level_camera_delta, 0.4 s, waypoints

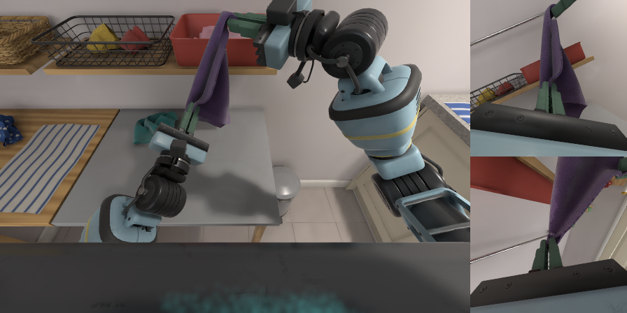R 2 116 412, -81 3 58, -52 41 -75, 4. L -99 271 351, 21 -27 94, 80 60 0, 3. Base. Head 0 52. Camera 580, 0 79 62, 100 0 0

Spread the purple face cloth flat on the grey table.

R514513503479488525496 L492500500491511510497 B500500500 E500500
